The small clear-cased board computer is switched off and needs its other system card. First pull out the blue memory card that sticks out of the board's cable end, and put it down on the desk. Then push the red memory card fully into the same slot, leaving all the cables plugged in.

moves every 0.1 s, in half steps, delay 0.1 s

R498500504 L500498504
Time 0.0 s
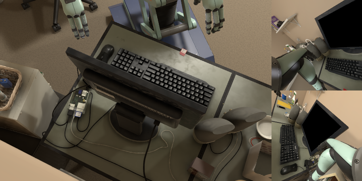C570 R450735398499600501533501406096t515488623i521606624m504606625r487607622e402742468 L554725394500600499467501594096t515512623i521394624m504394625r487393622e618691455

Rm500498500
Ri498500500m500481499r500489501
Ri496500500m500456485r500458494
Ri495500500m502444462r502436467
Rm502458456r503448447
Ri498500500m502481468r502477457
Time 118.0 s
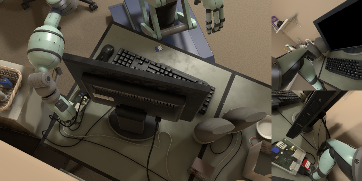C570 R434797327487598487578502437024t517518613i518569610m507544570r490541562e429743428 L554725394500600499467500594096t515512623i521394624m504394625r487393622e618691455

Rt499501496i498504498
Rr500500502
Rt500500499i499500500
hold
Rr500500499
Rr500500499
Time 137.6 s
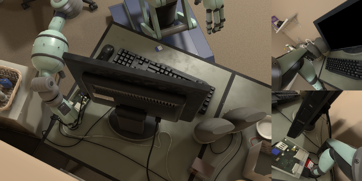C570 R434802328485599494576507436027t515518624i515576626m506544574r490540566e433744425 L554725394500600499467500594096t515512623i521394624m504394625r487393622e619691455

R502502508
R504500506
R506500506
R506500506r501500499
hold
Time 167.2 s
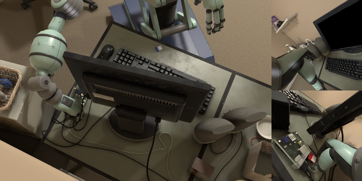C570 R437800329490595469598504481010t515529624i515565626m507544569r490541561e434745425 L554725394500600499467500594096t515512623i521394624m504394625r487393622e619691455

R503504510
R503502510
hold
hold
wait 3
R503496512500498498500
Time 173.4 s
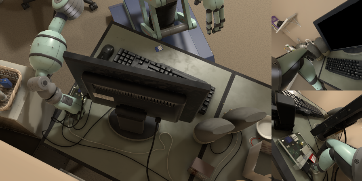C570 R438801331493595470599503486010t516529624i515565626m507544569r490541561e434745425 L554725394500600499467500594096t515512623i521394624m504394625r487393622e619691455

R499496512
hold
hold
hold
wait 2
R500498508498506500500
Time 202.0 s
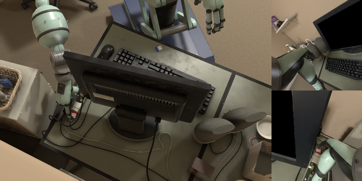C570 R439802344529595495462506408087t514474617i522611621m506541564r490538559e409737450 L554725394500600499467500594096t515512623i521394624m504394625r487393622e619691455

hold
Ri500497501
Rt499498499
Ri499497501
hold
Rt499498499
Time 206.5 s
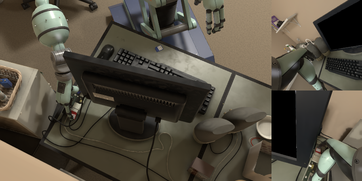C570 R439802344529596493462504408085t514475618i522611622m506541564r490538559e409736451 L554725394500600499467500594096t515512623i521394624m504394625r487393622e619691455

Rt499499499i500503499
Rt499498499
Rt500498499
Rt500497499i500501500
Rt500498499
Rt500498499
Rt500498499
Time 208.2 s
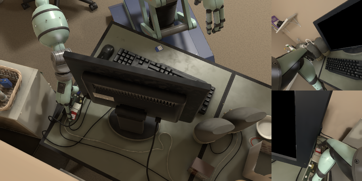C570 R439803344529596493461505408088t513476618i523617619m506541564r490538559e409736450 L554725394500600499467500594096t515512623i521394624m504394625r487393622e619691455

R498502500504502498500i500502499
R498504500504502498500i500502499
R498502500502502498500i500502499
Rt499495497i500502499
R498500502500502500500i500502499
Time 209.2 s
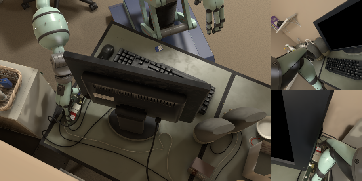C570 R439803343530595495459509409090t514477619i523623616m506541564r490538559e410738449 L554725394500600499467500594096t515512623i521394624m504394625r487393622e619691455

hold
Rt500495498
Rt500495497
Rt499496497
Rt499496498
Rt499496498
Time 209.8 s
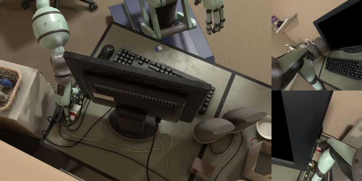C570 R439803343530595495459509409094t513473616i523624615m506541564r490538559e410738449 L554725394500600499467500594096t515512623i521394624m504394625r487393622e619691455

Rt500497498
Rt499496498
hold
Rt500498498
Rt500496498
Rt500496498
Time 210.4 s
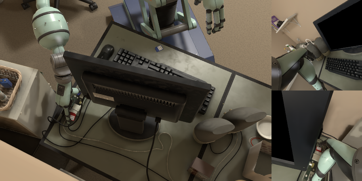C570 R439804343530595495459509409093t513474617i523624615m506541564r490538559e410738449 L554725394500600499467500594096t515512623i521394624m504394625r487393622e619691455

Rt500499499
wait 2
R498498500
R496498498
R496498498498502500500
R496498498
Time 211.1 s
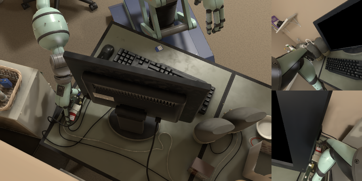C570 R438803342530595495459508409096t513471614i523624615m506541564r490538559e411738448 L554725394500600499467500594096t515512623i521394624m504394625r487393622e619691455

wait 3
Ri499496502
hold
Ri499498501
Ri500498501
hold
hold
Ri500498501
hold
Ri500498501
Ri500498501
hold
Ri500498501
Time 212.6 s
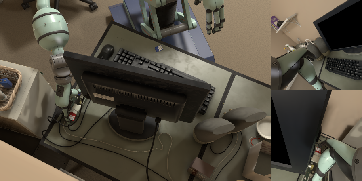C570 R438804342530595495458508409093t513471614i522616619m506541564r490538559e411738448 L554725394500600499467500594096t515512623i521394624m504394625r487393622e619691455

hold
Ri500498501
Ri499498501
Ri499498501
hold
Ri500498501
hold
Ri500498501
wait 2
Ri500495502
hold
Ri500495502
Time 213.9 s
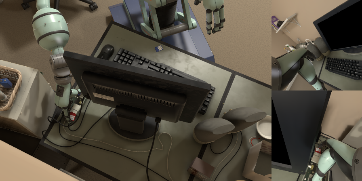C570 R438803342530595494458508409090t513470614i522611622m506541564r490538559e411738448 L554725394500600499467500594096t515512623i521394624m504394625r487393622e619691455

Ri500495502
Rt500501501i499495502
Rt501502502i499495502
Ri499495502
Rt502504502i500496501
Rt501501501i500498501
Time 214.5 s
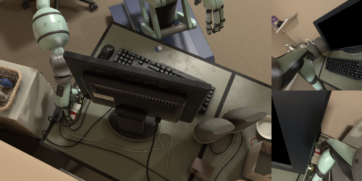C570 R438803342530595494458508409087t514472616i522608623m506541564r490538559e411738448 L554725394500600499467500594096t515512623i521394624m504394625r487393622e619691455

Rt501499500
Rt500498498i499495501
Rt499498499i498499501
hold
Rt500498499i499501500
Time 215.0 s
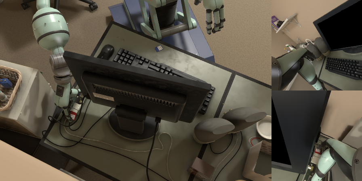C570 R438803342530595495458508409088t515470615i521606624m506541564r490538559e411738448 L554725394500600499467500594096t515512623i521394624m504394625r487393622e619691455

Rt500498499
hold
Rt499497498i499499500
Ri499499500
R498498504498500500500t499496497
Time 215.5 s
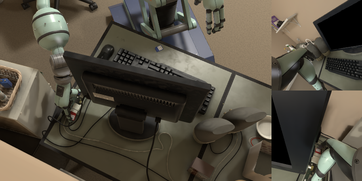C570 R438803342530595494458508409088t515471616i521608623m506541564r490538559e411738448 L554725394500600499467500594096t515512623i521394624m504394625r487393622e619691455

hold
R498496506496502500500t499500500
Ri499499500
R498496504
R500496502498500500500
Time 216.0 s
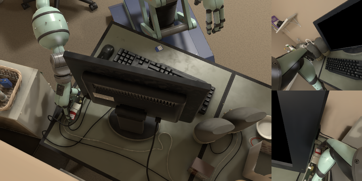C570 R438803342530595492458506410089t514470614i520607623m506541564r490538559e410737449 L554725394500600499467500594096t515512623i521394624m504394625r487393622e619691455

Ri499499500
hold
hold
hold
R498498506498502502500
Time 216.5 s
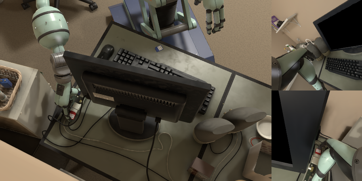C570 R438803342530595492458505409089t514470615i519607623m506541564r490538559e410737449 L554725394500600499467500594096t515512623i521394624m504394625r487393622e619691455

R498496506i499499500
R498496506496502502500
R498496504
R496498504498502500500
R498498504i499499500
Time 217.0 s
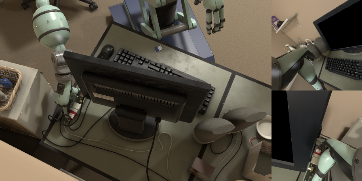C570 R438802342528595489457503410088t514470615i518606623m506541564r490538559e409737450 L554725394500600499467500594096t515512623i521394624m504394625r487393622e619691455

hold
hold
hold
Ri499499500
hold
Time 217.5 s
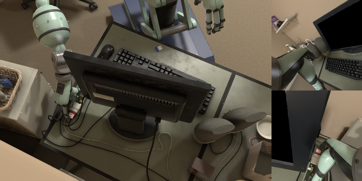C570 R438802342528595489456503410088t514470615i517606622m506541564r490538559e409736450 L554725394500600499467500594096t515512623i521394624m504394625r487393622e619691455

R500498502
hold
Ri499499500
R500498504
Ri499499500
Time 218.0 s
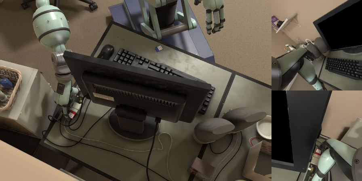C570 R438802342528595489456503410088t514470615i516606622m506541564r490538559e409737450 L554725394500600499467500594096t515512623i521394624m504394625r487393622e619691455

hold
hold
hold
Ri499498500
R500500502498498500500
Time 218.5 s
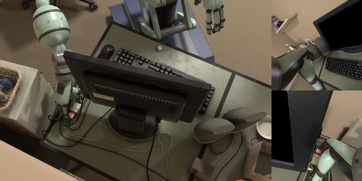C570 R438802342528595489456503410088t514470615i515606622m506541564r490538559e409737450 L554725394500600499467500594096t515512623i521394624m504394625r487393622e619691455

R502500502
hold
hold
Ri499499500
Rt501500500
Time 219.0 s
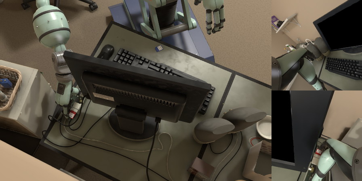C570 R438802342528595489457502410088t514470614i514605622m506541564r490538559e409737450 L554725394500600499467500594096t515512623i521394624m504394625r487393622e619691455

hold
hold
Rt500505503i505497502
Rt501515508
Rt501513507i505492503
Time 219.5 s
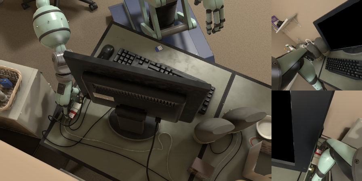C570 R438803342528595489457502410087t515470615i516605622m506541564r490538559e409737450 L554725394500600499467500594096t515512623i521394624m504394625r487393622e619691455

Rt501516507i504491502
Rt501520507i504491502
Rt502522508
hold
R500502502498500502500t500519507i499489503
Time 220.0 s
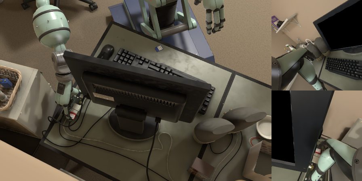C570 R438802342529595489457503410081t517478619i522607622m506541564r490538559e409737450 L554725394500600499467500594096t515512623i521394624m504394625r487393622e619691455

Rt500517506i499487503
Ri499485504
Rt500516505
hold
hold
hold
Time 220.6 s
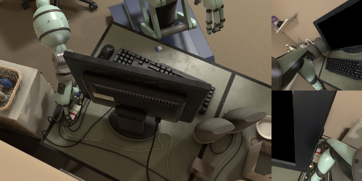C570 R438802342528595489457502410080t518480620i522608622m506541564r490538559e409737450 L554725394500600499467500594096t515512623i521394624m504394625r487393622e619691455

R498504504500500500500
R496504504
R496504502500502500500t500515505i499484504
R496504504502502500500
hold
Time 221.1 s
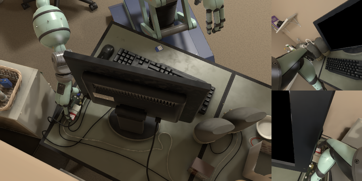C570 R438802342528595490457504410080t518479620i522608622m506541564r490538559e410737449 L554725394500600499467500594096t515512623i521394624m504394625r487393622e619691455

R498504504500502500500
hold
Rt499516505i499489502
hold
hold
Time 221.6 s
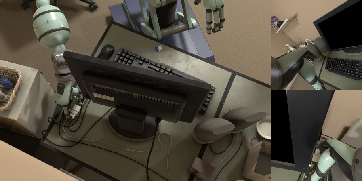C570 R438802342529595491456504410077t519481621i521604623m506541564r490538559e410737449 L554725394500600499467500594096t515512623i521394624m504394625r487393622e619691455

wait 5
R498504502
hold
hold
hold
Rt498497498i503509496
Rt497491495i504512495
Rt496488493i504512495
Rt496489494i500510496
Rt498497498i498501500
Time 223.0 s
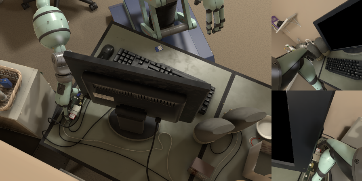C570 R438803342528595491456504410092t515472615i525616618m506541564r490538559e410737449 L554725394500600499467500594096t515512623i521394624m504394625r487393622e619691455

Rt499501501i497496503
Rt500501501i498495503
Rt500501501
Rt500498499i500501500
Ri500501500
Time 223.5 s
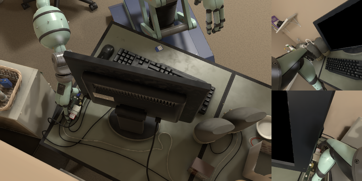C570 R438803342528595490456504410086t514477618i522614620m506541564r490538559e410737449 L554725394500600499467500594096t515512623i521394624m504394625r487393622e619691455

Ri500502499
hold
R498496502
R496482504500496500500
R494466506500492500500
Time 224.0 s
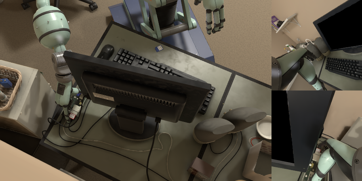C570 R438803342528595490456504410089t514475617i522617619m506541564r490538559e410737449 L554725394500600499467500594096t515512623i521394624m504394625r487393622e619691455

R488452509500488502500
R483442511500486504500
R483428515502488504500
R487420525502492504500
R496426548500496502500
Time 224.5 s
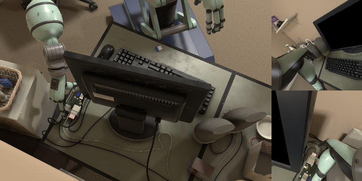C570 R435787345527596495466504406090t514474617i522617619m506541564r490538559e406728454 L554725394500600499467500594096t515512623i521394624m504394625r487393622e619691455

R508438572500496500500
R517456587
R523474595500496500500
R527482595500494500500
R533484592500492500500e496462538
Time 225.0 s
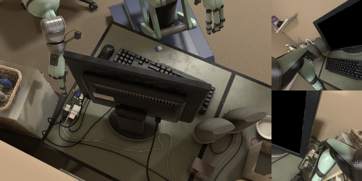C570 R439775366526597495469504405090t514474617i522617619m506541564r490538559e401706471 L554725394500600499467500594096t515512623i521394624m504394625r487393622e619691455

R543486588502490502500
R548488580502486504500
R550490568502484504500
R545492556502486504500
R536494546502488504500
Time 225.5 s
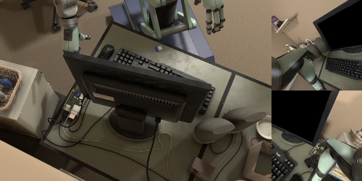C570 R449771385524597498479504402090t514474617i522617619m506541564r490538559e401698480 L554725394500600499467500594096t515512623i521394624m504394625r487393622e619691455

R528496537500490502500
R515498521
hold
hold
R498498502
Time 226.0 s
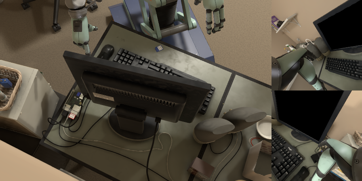C570 R456771392522598500485504401090t514474617i522617619m506541564r490538559e401696483 L554725394500600499467500594096t515512623i521394624m504394625r487393622e619691455

R500496502
R510480495494500502500
R521460489486500505500
R529442482480500505500
R535432478476500505500
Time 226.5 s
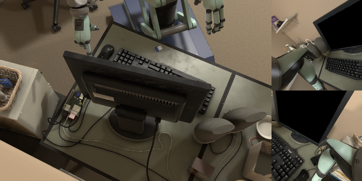C570 R458766391520598496485499401090t514474617i522617619m506541564r490538559e401696483 L554725394500600499467500594096t515512623i521394624m504394625r487393622e619691455

R543422472472500507500
R546416470470500508500
R546414470470500508500
R546412470468500508500
R544416470468500508500
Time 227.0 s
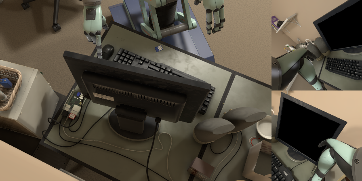C570 R471743380513594469486470406090t514473617i522617619m506541564r490538559e401707470 L554725394500600499467500594096t515512623i521394624m504394625r487393622e619691455

R542418470470500508500
R539426472472500505500
R535438476476500505500e562604387
R529448480480500505500e561574407
R523458487484500505500e552544429
